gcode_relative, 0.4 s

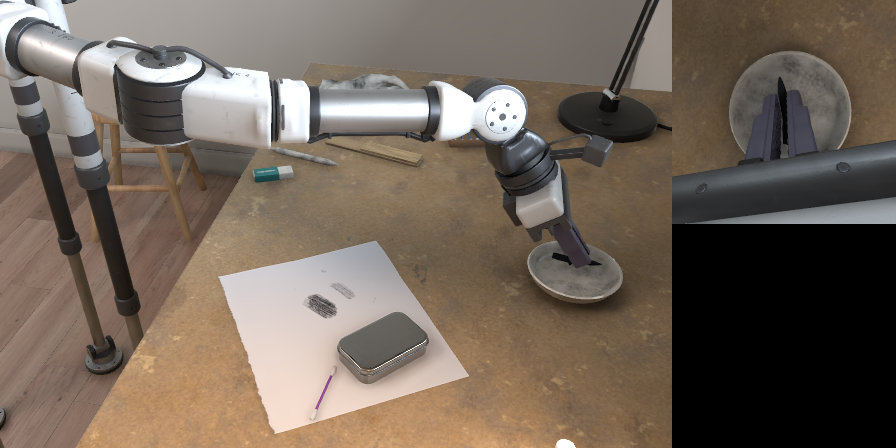R 908 469 49, 46 35 -82, 61 -79 1, 8. Camera 1240 -197 592, -62 52 -59, 64 77 -1

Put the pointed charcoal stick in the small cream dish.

G91 G1 X0.1 Y0.0 Z-20.8 A0.0 B0.0 C0.0 S29.7
